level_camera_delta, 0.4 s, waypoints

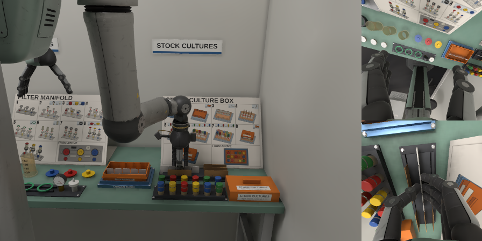R 3 483 911, 0 100 0, 4 0 100, 0, tips 0 -10 145, 23 7 147, 0 7 147, -23 8 147. L -463 195 901, 0 100 0, 98 0 19, 126, tips 0 76 145, 23 -74 147, 0 -74 147, -23 -74 147. Base. Camera 529, 0 32 95, 100 -1 0

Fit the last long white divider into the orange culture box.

R495455500500498500501t500510495i500495497m500494497r500495498 L500500500500500500500 B500500500
